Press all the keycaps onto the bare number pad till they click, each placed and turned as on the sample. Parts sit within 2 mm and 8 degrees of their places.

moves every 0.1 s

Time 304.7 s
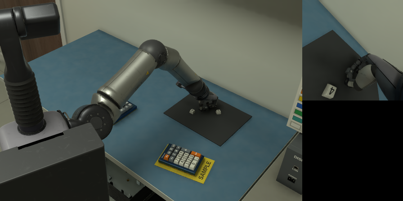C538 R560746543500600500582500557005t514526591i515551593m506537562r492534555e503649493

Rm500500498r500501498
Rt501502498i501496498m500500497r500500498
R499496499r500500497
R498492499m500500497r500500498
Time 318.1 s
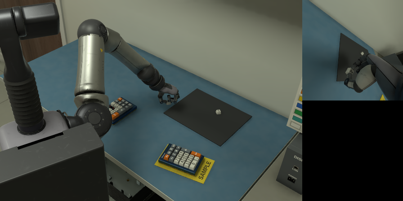C538 R520735540500600500597500522006t514525590i515550592m506537557r492534552e457637502

R475499500500473501500
R474499501500473501500
R474499501500473501500
R474499501500473500500
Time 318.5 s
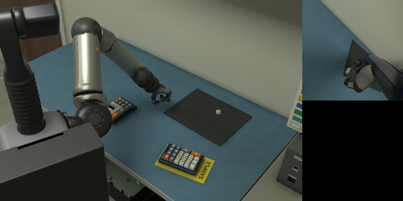C538 R512735540500600500587500550006t514525590i515550592m506537557r492534552e453635500

R475499500500474500500
R475499500500474500500e486500497
R475500500500474500500e487501498
R474500500500473500500e488501498
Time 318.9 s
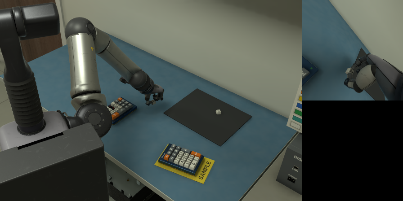C538 R505735540500600500570500572006t514525590i515550592m506537557r492534552e449634499

R474500500500473500500e491500498
R474499500500473501500e493500498
R475499501500473501500e495499498
R475499501500473501500e496500499
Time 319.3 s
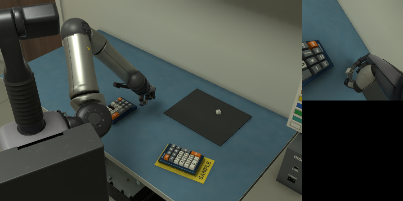C538 R497735541500600500546500589006t514525590i515550592m506537557r492534552e446634498

R475499501500473500500e498499499
R474499500500473500500
R474499500500473500500
R474499500500473500500
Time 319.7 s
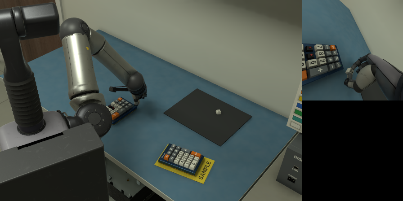C538 R489735541500600500518500598006t514525590i515550592m506537557r492534552e445634498

R474499501501473501500
R474499501501473501500
R475499501500473501500
R475499500500473500500
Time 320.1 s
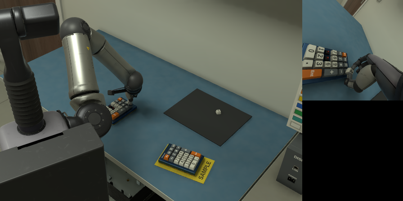C538 R481735541500600500489500599006t514525590i515550592m506537557r492534552e445634497

R475500500500474500500
R474500500500474500500
R474499501500474500500
R475499501500473500500
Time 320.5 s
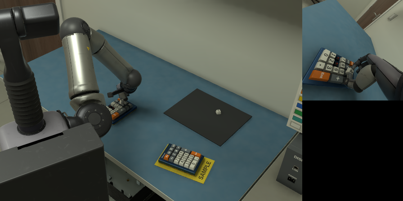C538 R473735542500600500462500592006t514525590i515550592m506537557r492534552e445634498

R475499501500473500500e496505502
R475499500500473500500
R475500500500474501500
R478502500500477501500
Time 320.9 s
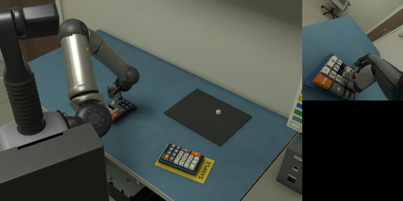C538 R466735542500600500437500578006t514525590i515550592m506537557r492534552e444635498

R482504500500481500500
R487506500500486500500
R491505500500491500500
R495504500
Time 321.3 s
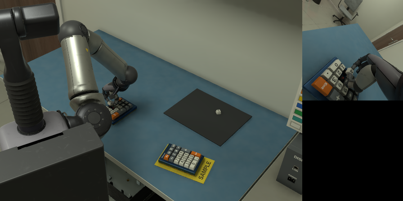C538 R462737542500600500426500567006t514525590i515550592m506537557r492534552e443637499

hold
R499501499
hold
hold
R499501499
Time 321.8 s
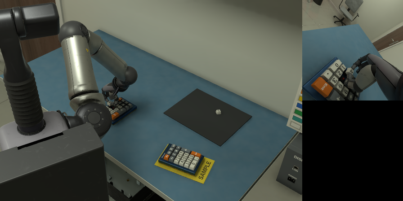C538 R461738542500600500425500567006t514525590i515550592m506537557r492534552e443638500

R499504499500501500500t501502500
R499506499i500498499
R499508499m500500501
R500508499
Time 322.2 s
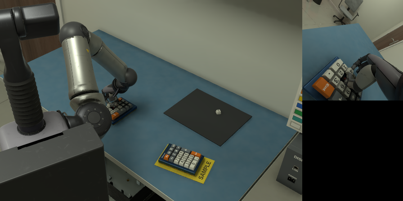C538 R461740542500600500426500567006t515525591i515550592m506537558r492534552e443639500

R500507499t500501499i500499499
Rt500501500i500499500
R499502500t500499500i500501500m500500499
Rt500497500i500502500
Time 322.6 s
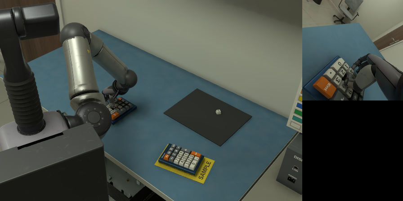C538 R461741542500600500426500567006t515525591i515551592m506537558r492534552e444640501

hold
hold
R500499499
R501495500t500498501
R503491501t500497502
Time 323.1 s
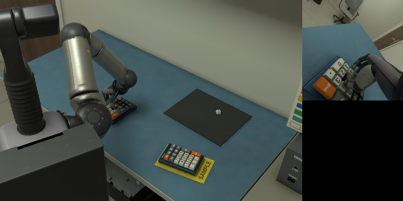C538 R461741542500600500426500567009t515524590i515553592m506537557r492534552e444640501

R502491501
R501493501t500501500i500502500m500500502r500500502
Rt500503499m500500504r500500503
hold
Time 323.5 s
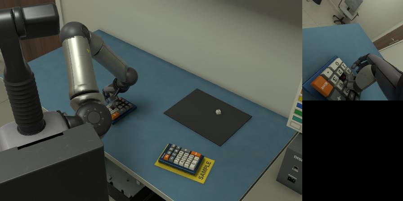C538 R462739543500600500426500567010t515523591i515554592m506536559r492534553e444639500

Rm499500503r500500502
hold
R498499500501500500500
R493499502506500505500
R488500504510500510500
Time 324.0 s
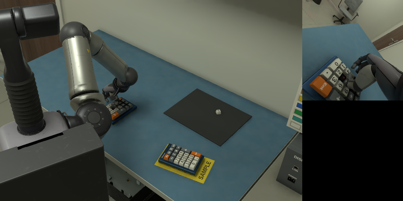C538 R461739543499600501426498567009t515524591i515555592m505536562r492534555e444638500

R489502504510500510500
R493506502
R497510500
R499513499
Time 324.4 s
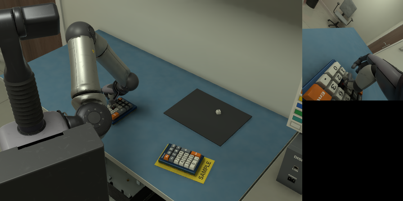C538 R459740544490599510427486566008t514525589i515555592m505536562r492534555e448639502

R500513499
hold
Rt501498504
Rt501497505
Rt501496506
hold
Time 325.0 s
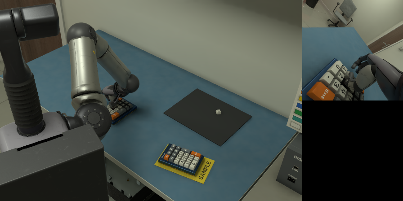C538 R459741544490599510427486567006t514527587i515555592m505536562r492534555e449640503

R498508501t501495507
R498499501t501494507
R499490501499501500500t501493508
R504486498499505500500
R511485493500509500500t501494505
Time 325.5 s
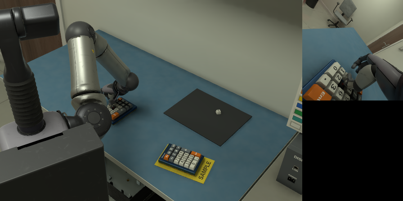C538 R459739544491599509427487567010t515523593i515555592m505536562r492534555e448638501

R521487486500516500500t500498501
R529492483500521500500t500502497
R535496481499524499500t499504496
R538499482498526499500
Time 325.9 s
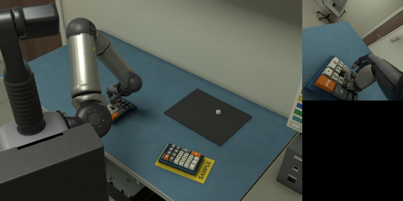C538 R467736540492599511442487580011t515522593i515555592m505536562r492534555e450635499

R539499482498527499500t500502498
R540499483498527499500t500501499
R540499484499527499500
R541499486499527499500
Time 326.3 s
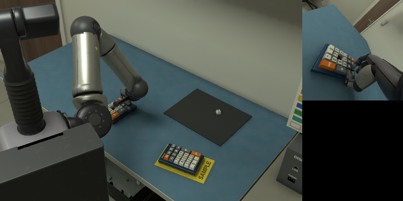C538 R480736535496599510467489594008t514525591i515555592m505536562r492534555e453633499

R542499487499527499500
R543499488498527500500
R544500489498527500500
R544500491498527500500
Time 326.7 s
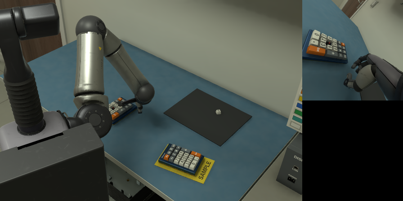C538 R493736532499600509495491599008t514525591i515555592m505536562r492534555e457633499

R545499492498527500500
R546499494498527499500
R547499495498527500500
R548499496499527500500
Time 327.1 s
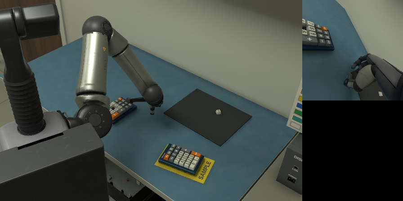C538 R508736530501600507524493597008t514525591i515555592m505536562r492534555e462633499

R548499497499527500500e516506503
R549499498499527500500e516506503
R549499499498527500500
R550499500499527500500
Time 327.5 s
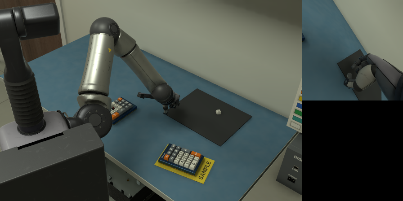C538 R523736530502600505551495586008t514525591i515555592m505536562r492534555e468635500

R551498501499527500500
R552499502499527500500
R553498504499527501500
R554498505499527501500
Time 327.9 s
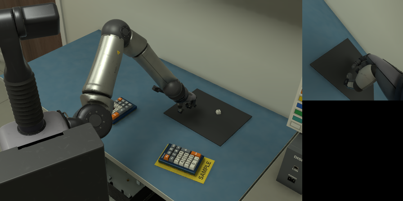C538 R539736531502600503573497568008t514525591i515555592m505536562r492534555e477636499

R554498506499527501500
R555499508499526501500
R556502509499527501500
R555505510499526501500
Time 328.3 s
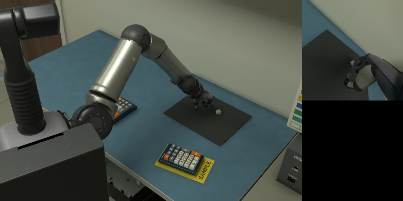C538 R556736533501600501590499544008t514525591i515555592m505536562r492534555e492638494

R549508508500523500500
R540510507500519500500
R528510504500514500500
R518509503500509500500
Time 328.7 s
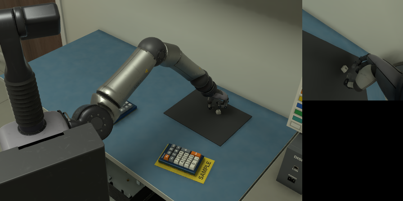C538 R570739536500600500597500523008t514525591i515555592m505536562r492534555e503648492

R510506501
R504504501
hold
hold
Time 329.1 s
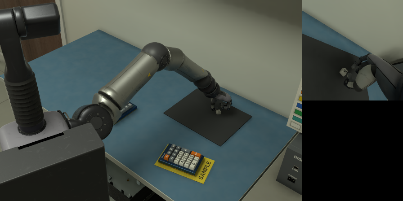C538 R573741537500600500598500519008t514525591i515555592m505536562r492534555e505651492

hold
hold
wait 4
R497504503
R497510505500501500500
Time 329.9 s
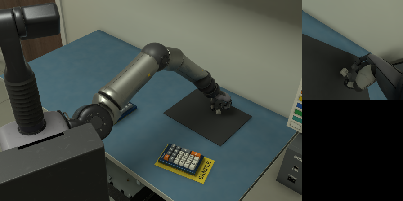C538 R573742537500600500598500519008t514525591i515555592m505536562r492534555e504651492

R497513505
R498513503
hold
hold
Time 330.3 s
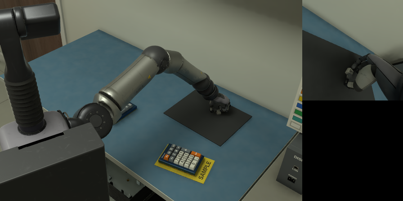C538 R572745538500600500598500518008t514525591i515555592m505536562r492534555e504655494

hold
Rt500503500i500496500
Rt500504500i500495500
Ri500495500
Rt500503500i500495500
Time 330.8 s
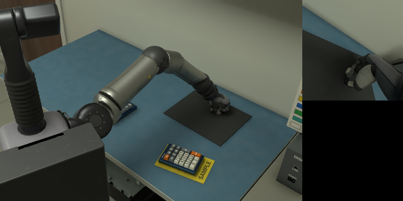C538 R572746538500600500598500519005t514527591i515551592m505536562r492534555e504655494

Rt500500499i500498499
Rm500500498r500500498
Rt501502498i501496498
R499496499m501500497r500500497
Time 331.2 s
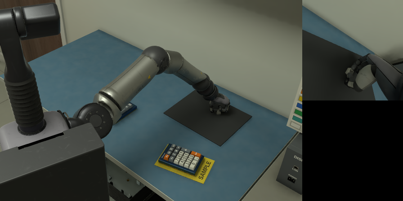C538 R572746538500600500598500519005t515526590i515550592m505536560r492534553e504655494

R498492499
R496485500500498500500t500503499m500500498r500501498e501488494
R493480500500496500500
R485477500500491500500
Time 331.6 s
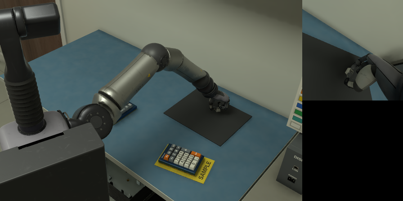C538 R571742538500600500598500521005t515526591i515550592m505536558r492535551e504652493

R477477500500487500500
R468480500500481500500
R461484500500478500500
R457490499500475500500
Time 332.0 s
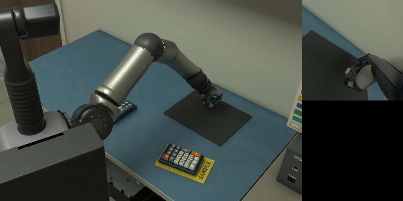C538 R562736538500600500592500540005t515526591i515550592m505536558r492535551e500643491

R455494500500474500500
R455497500500474500500
R455499500500474500500
R455500500500474500500
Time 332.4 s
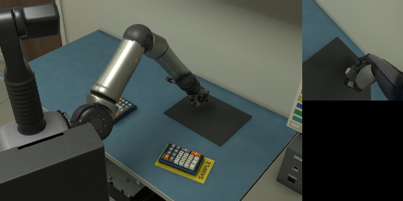C538 R548735538501600500577499564005t515526591i515550592m505536558r492535551e492636492

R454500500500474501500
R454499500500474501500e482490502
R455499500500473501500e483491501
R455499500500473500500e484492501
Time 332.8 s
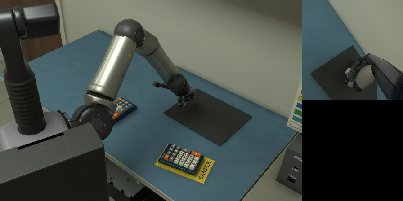C538 R534735539500600500556499583005t515526591i515550592m505536558r492535551e485633493

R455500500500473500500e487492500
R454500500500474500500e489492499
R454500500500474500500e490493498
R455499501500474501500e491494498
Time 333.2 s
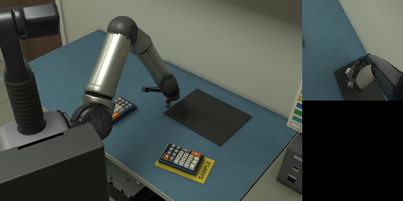C538 R520735539501600500531499595005t515526591i515550592m505536558r492535551e481630493

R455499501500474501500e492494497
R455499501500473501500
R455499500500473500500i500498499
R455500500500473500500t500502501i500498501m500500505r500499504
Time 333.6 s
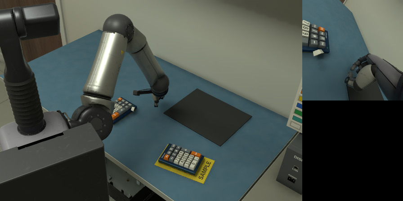C538 R507735539500600500502500600000t515529590i516547591m505536558r492535551e478628492

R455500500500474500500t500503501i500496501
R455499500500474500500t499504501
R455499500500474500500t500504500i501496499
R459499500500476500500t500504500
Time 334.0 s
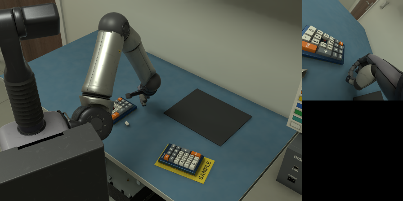C538 R493735539501600501475500597000t514533591i516543592m505536562r492534555e475627492

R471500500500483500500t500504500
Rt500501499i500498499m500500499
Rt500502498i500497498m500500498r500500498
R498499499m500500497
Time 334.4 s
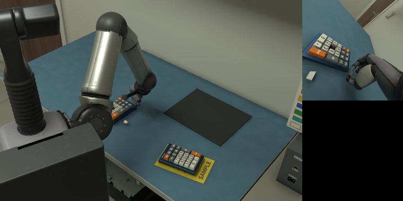C538 R488735539500600501464500593000t514534590i516543591m505536561r492534554e473627492

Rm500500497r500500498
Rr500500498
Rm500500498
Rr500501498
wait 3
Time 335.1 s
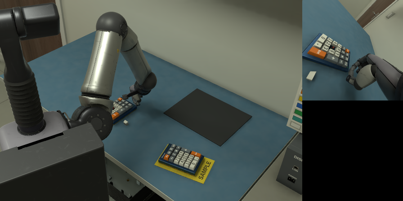C538 R488735539500600501464500593000t514534590i516543591m505536558r492535551e473627492

R498499498500503499500
R496499496501508499500
R493498493501514498500
R491498490501519497500
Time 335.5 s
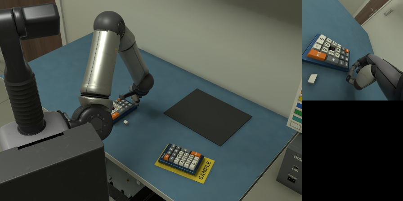C538 R486735538501600501472499596000t514534590i516543591m505536558r492535551e471626492

R490499488500522496500
R490500487500524495500
R490500487500524495500t501501499
R490500487500524495500
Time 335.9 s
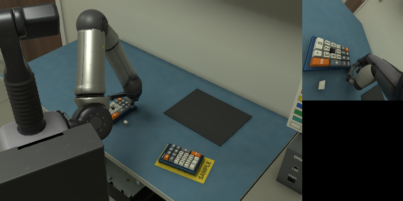C538 R484735534506600500497500600000t515533590i516542591m505536558r492535551e459625492

R490499487500524496500
R490499487500524496500t500502499
R490500487499524496500
R490501487499524496500
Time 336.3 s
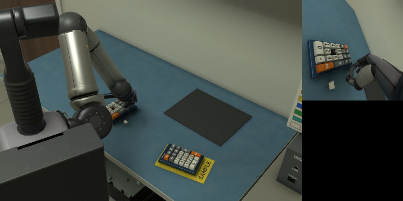C538 R481735530510599498523500597000t514533590i516542591m505536558r492535551e444626491

R490507488499524495500
R490513488498524496500
R490518488498524496500i500499499
R490520489498524496500
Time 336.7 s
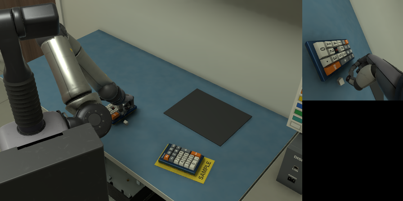C538 R478739527513599493547500588000t514533590i516542591m505536558r492535551e430632489

R491520489498521497500
R492519491498517497500
R495517493499512498500
R497515495499508499500
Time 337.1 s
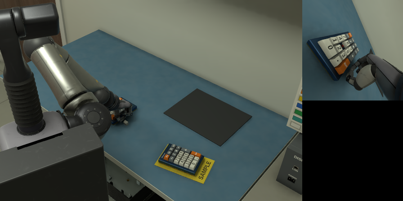C538 R476745524515598488562500578000t514533590i516543591m505536558r492535551e420640488

R498512497
R499508498
R501505498
R503502497
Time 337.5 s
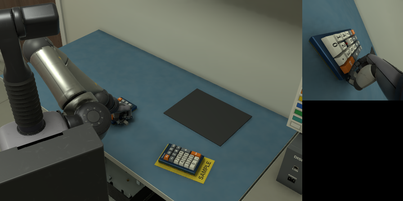C538 R476748523514598488564500577000t514533590i516543591m505536558r492535551e418644489

R505500496
R507499494
R508499493
R509499493
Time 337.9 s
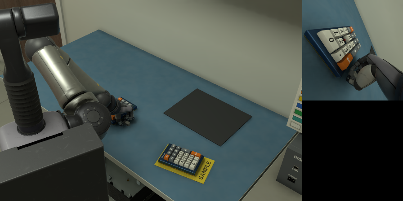C538 R478748522514598488564500576000t514533590i516543591m505536558r492535551e419644490

R510499493
R511499492
R511500492i500498499
R509499493
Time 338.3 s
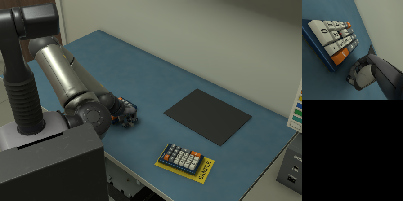C538 R482748520514598488564500577000t514533590i516542591m505536558r492535551e422643492

R507499495t500503499i500497499
hold
R500497499
R497494500
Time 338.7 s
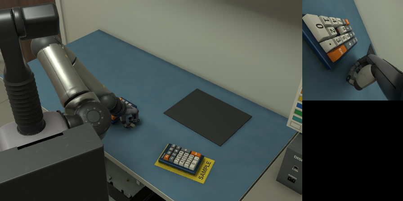C538 R483747519514598488564500577000t514533590i516542591m505536558r492535551e423643493

R497488501
R497484500
R500485501500496499500
R502490501500491499500
